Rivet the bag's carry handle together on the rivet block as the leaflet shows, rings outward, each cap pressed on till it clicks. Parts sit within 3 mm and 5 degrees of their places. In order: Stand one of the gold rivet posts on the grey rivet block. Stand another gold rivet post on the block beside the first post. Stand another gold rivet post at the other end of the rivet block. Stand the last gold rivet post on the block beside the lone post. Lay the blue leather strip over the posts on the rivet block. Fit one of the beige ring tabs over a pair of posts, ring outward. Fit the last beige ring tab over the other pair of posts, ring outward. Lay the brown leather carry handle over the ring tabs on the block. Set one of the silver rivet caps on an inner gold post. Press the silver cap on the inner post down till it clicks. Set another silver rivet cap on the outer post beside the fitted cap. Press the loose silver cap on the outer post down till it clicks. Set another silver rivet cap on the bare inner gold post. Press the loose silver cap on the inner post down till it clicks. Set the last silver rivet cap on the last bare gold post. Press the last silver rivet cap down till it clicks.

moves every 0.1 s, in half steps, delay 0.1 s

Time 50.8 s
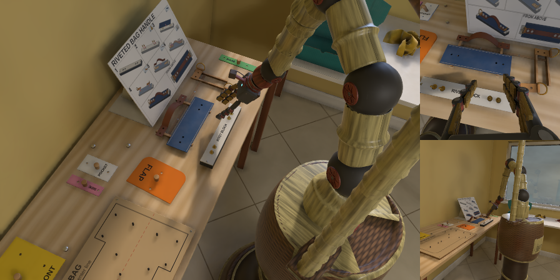C555 R530774479449585513517495598067e579620432

R475498487499468484500
R475498487499468484500
R474500489499466487500
R474500489501466488500
R475500487502466487500
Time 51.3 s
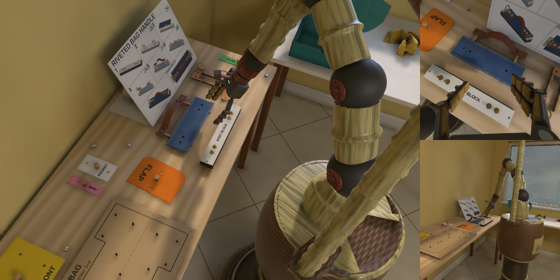C555 R523775477459591498486496599104e571619435

R475500487503466485500
R475502490505468486500
R475502490506468487500
R476502489505466489500
R474502489505466489500
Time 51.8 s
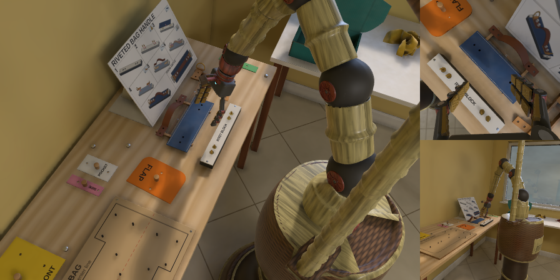C555 R516776474474596490454497589104e562620434

R474504492508468488500
R475504490510468490500
R475504490510466490500
R475504490510466490500
R475506490510468490500
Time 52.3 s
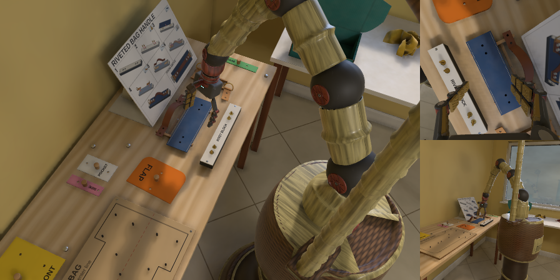C555 R509778472487599491428497570104e553622432

R474504492510468490500
R475504490510468490500
R478504492510470492500
R483502493509476494500
R489500495506484495500
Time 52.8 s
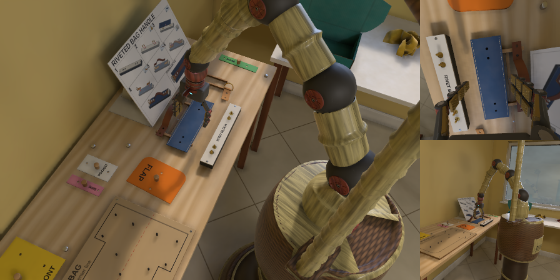C555 R502780470498600498411499546104e545625428

R495500497502490497500
R498498499501494498500
hold
hold
hold
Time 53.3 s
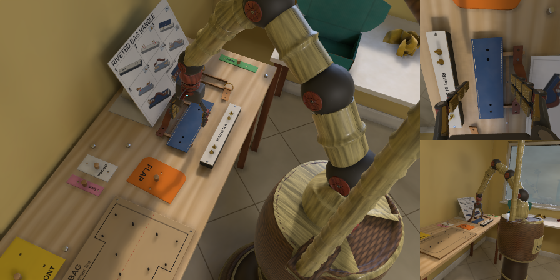C555 R501780470500600500408500540104e542626427

R503498499
hold
R504500501
hold
R504498501
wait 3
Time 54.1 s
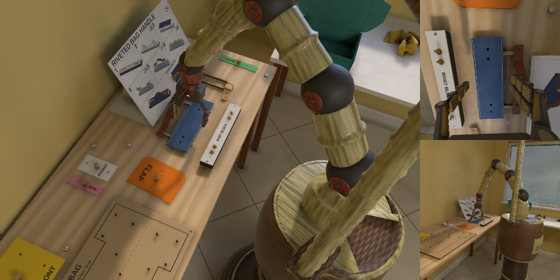C555 R501781470500600500408500540104e542626427

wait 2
R503512499500500500492
R504526498
R506534499
R503530499
R503520499
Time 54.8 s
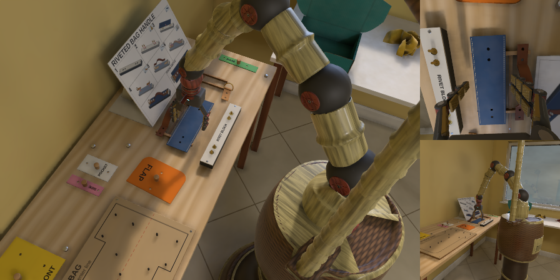C555 R501786470501600499408501540104e540629429

R503512499
hold
R503498499
R503496499500498500474
hold
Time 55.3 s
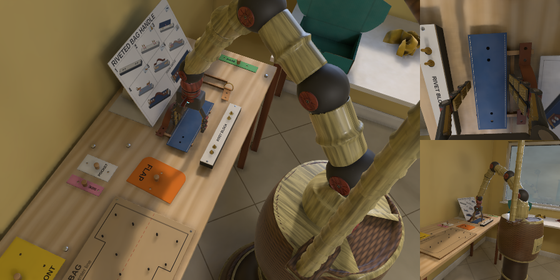C555 R501789470500600500408501540095e539632430

hold
hold
hold
hold
hold
